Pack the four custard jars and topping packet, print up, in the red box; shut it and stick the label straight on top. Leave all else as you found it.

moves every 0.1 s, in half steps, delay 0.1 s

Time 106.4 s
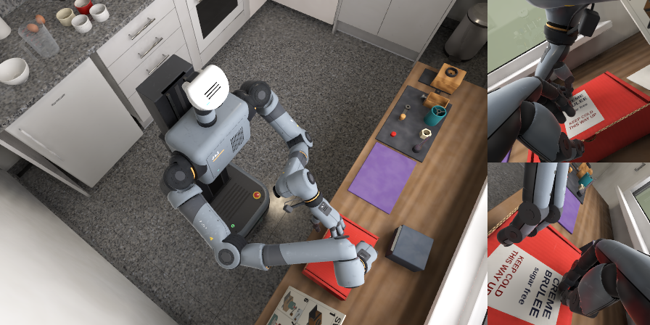C564 R578771287512599488571500570000t515540622i524551625m506551624r487552621e474744291 L552762307507595469422524557035t517479623i526427625m506427624r485427621e541780408

R468510523 L558474566495504478500r499491500
R452510529 L558474564497504479500e521498573
R444512536 L558472564497504479500i500499500e518496577
R443512538 L558472566495504480500e510498577
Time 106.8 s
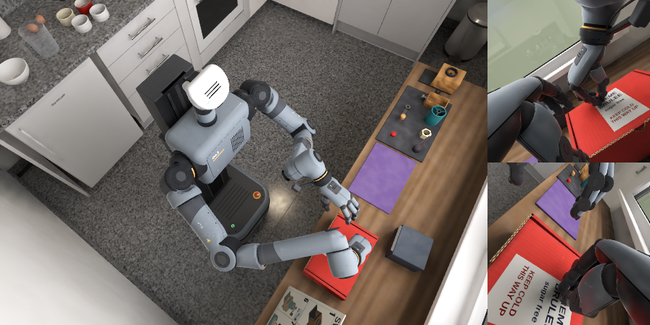C564 R574771294513598488571499570000t515540622i524550624m506551624r487552621e468749289 L566755324522591465429540558069t517496624i527410625m506410624r484411621e545780424

R446510536 L560474566495504480500
R449508531 L558476564497504481500
R464498512 L550478556497504481500
R482488487t501502500 L540482545498502485500
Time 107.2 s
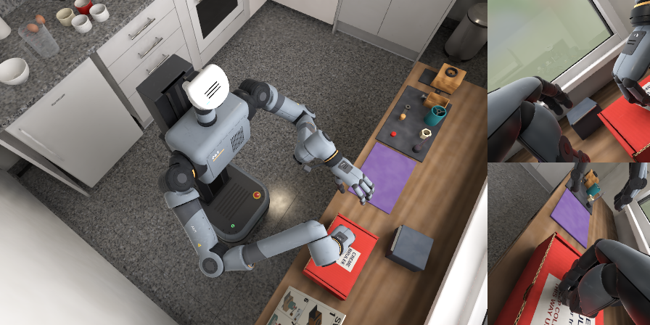C564 R563772301513598488571499570000t515540622i524550624m506551624r487552621e458755285 L578749337533586461437551559070t517496623i528410625m506410624r484410621e546780440

R515482456i500499500 L523490524
R541486432 L509498506499500498500
R553494420
R552502422
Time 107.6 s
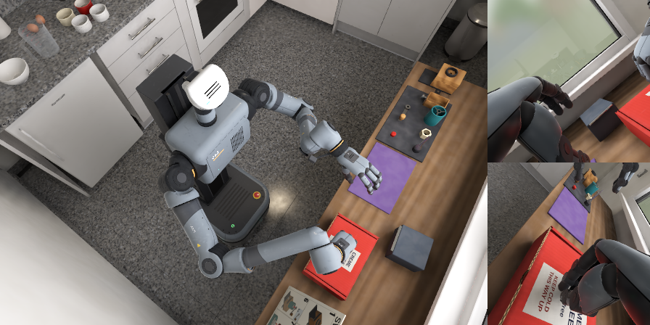C564 R564769293512599488571500570000t515540622i524552625m506552625r487552621e461751285 L585746345540582459443557559070t517496623i528410625m506410624r484410621e545779447

R539510444
R520516468i500498499
R496516493t501502499
R476510513t501502500
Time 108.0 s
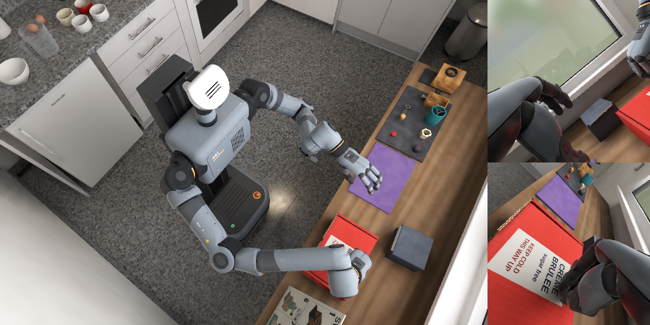C564 R573771281512599488571500570000t515540622i524551625m506552625r487552621e470745288 L585746345540582459443557558070t517496623i528410625m506410624r484410621e545780447

R458510527
R448510535
R445512538e443526480 L500500500
R445512540e445522482
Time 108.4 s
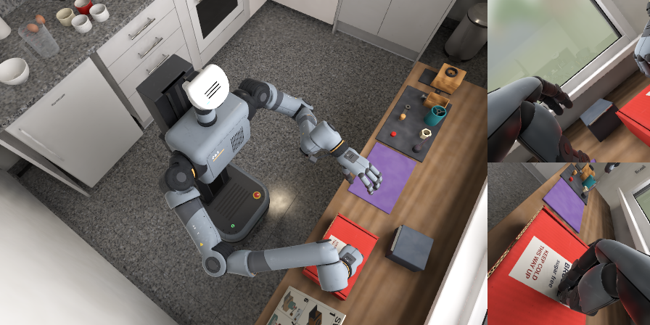C564 R566771286513598488571500570000t515540623i524550624m506552625r487552621e462750285 L585746345540582459443558558070t517496623i528410625m506410624r484410621e545780447

R443508538e450524488
R445500530i500500501
R452480511t501493501i501510502m500509501r499509502
R459460490t501475502i502526503m500524503r498523502
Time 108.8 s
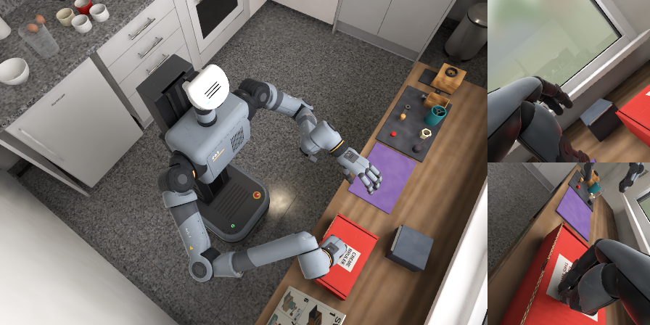C564 R554772293513598487571500570000t515540623i524551625m506552625r487552621e450755282 L585746345540582459443557558070t517496623i528410625m506410624r484410621e545780447

R462448470500502500500t501465501i503533500m500533501r497533500
R460444455500506500500t500471499i503530498m500524499r498524499
R452450453498514500500t500485499m500513498
R443456457497524497500m500507498r499507499
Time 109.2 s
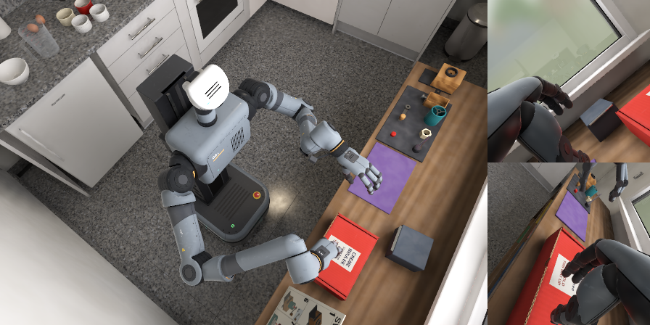C564 R545761287513598487573500568057t516509625i527582627m506583626r484583622e444751279 L585746345540582459443558558070t517496623i528410625m506410624r484410621e545780447

R437460462495532495500m500505499
R435462463495536495500
R435464463495536495500
R437466462495536495500r500501500
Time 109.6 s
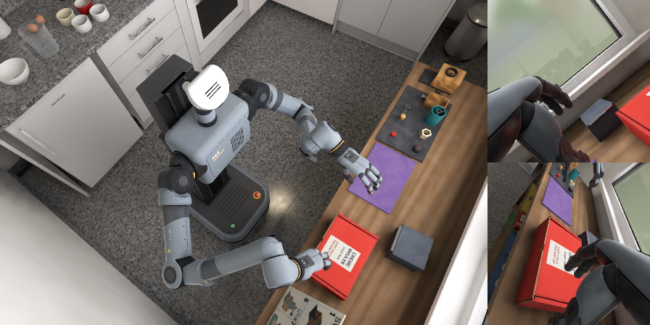C564 R534753279513597482585499553069t516504624i527589625m506590624r484589621e430749276 L585746345540582459443558559070t517496623i528410625m506410624r484410621e545780447

R443468465497532497500
R451474474497526497500
R473484485497516497500
hold
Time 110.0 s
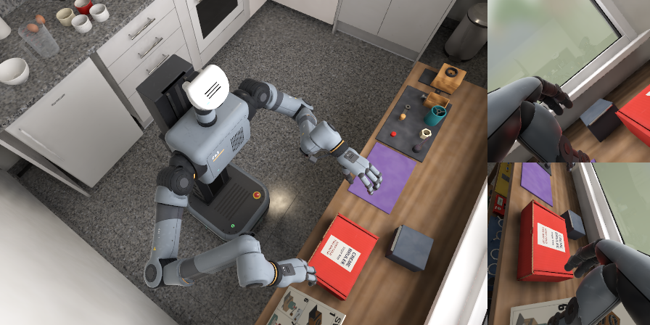C564 R519745270511596475596496528070t516504624i527589625m506590624r484590621e417747276 L585746345540582459443558559070t517496623i528410625m506410624r484410621e545780447

hold
hold
hold
hold
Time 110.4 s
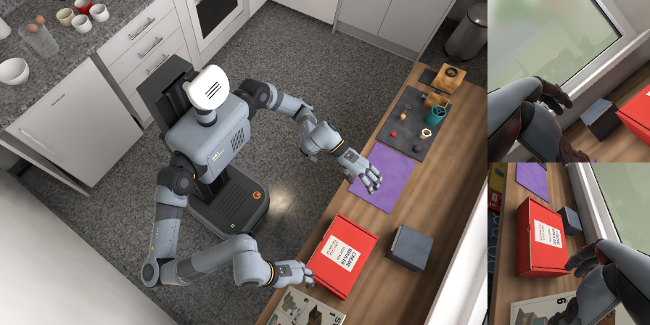C564 R518744270511596474597496526070t516504624i527589625m506590624r484590621e416747276 L585746345540582459443557558070t517496623i528410625m506410624r484410621e545780447

L498498501
R500500500 L497498503
hold
hold
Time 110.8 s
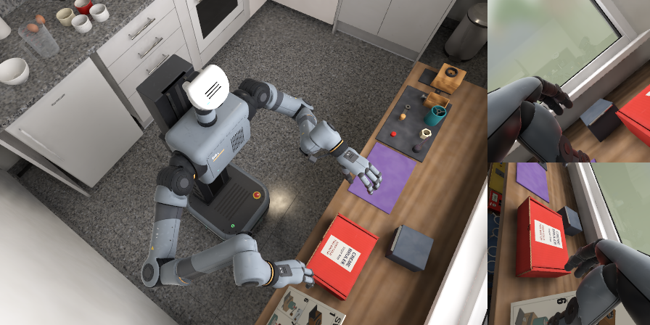C564 R518744270511596474597496526070t516504624i527589625m506590624r484590621e416747276 L585746345540582459443558558070t517496623i528410625m506410624r484410621e545780448

hold
hold
hold
hold
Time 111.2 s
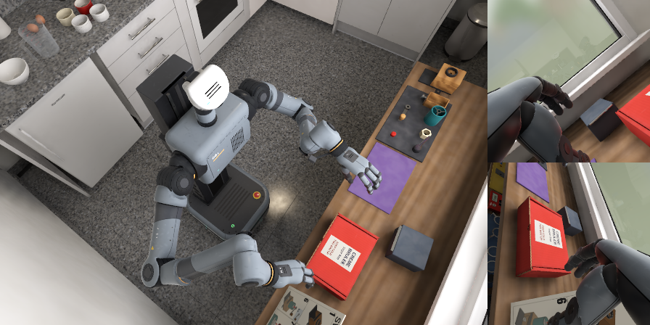C564 R518744270511596474597496526070t516504624i527589625m506590624r484590621e416747276 L585746345540582459443557558070t517496623i528410625m506410624r484410621e545780448

hold
hold
hold
hold
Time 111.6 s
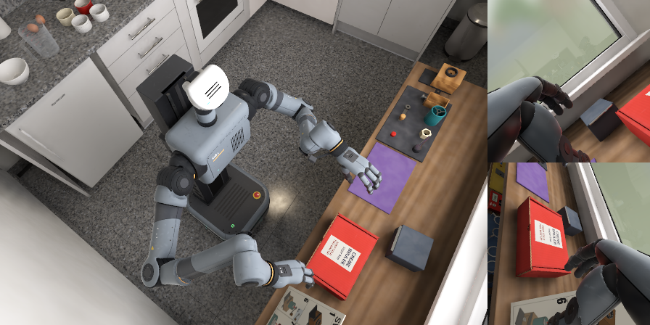C564 R518744270511596474597496526070t516504624i527589625m506590624r484590621e416747276 L585746345540582459443557558070t517496623i528410625m506410624r484410621e545780448

done
